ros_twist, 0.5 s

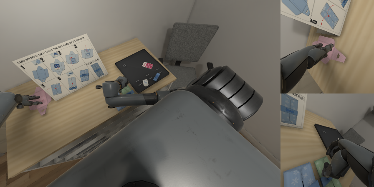R 469 -158 913, 4 -6 -100, 59 -81 7, 14, tips 17 25 108, 26 67 109, 6 44 74, -13 40 67. L 666 400 932, -16 45 -88, -85 40 36, 47, tips 71 -87 87, 34 -145 94, 6 -155 99, -22 -148 93. Base. Camera 101 -38 1528, 36 -28 -89, -61 -79 0

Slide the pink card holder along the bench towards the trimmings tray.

right_twist: {linear: {x: 0.000, y: 0.000, z: 0.000}, angular: {x: 0.00, y: 0.00, z: 0.00}}
right_gripper: {position: 0.014}
right_thumb: {thumb_x: 0.000, thumb_y: 0.000, thumb_z: 0.000}
right_index: {index_x: 0.000, index_y: 0.000, index_z: 0.000}
right_middle: {middle_x: 0.000, middle_y: 0.000, middle_z: 0.000}
right_ring: {ring_x: 0.000, ring_y: 0.000, ring_z: 0.000}
left_twist: {linear: {x: 0.020, y: 0.005, z: -0.043}, angular: {x: -0.05, y: 0.03, z: 0.08}}
left_gripper: {position: 0.047}
left_thumb: {thumb_x: 0.000, thumb_y: 0.000, thumb_z: 0.000}
left_index: {index_x: 0.000, index_y: 0.000, index_z: 0.000}
left_middle: {middle_x: 0.000, middle_y: 0.000, middle_z: 0.000}
left_ring: {ring_x: 0.000, ring_y: 0.000, ring_z: 0.000}
cmd_vel: {linear: {x: 0.000, y: 0.000}, angular: {z: 0.000}}
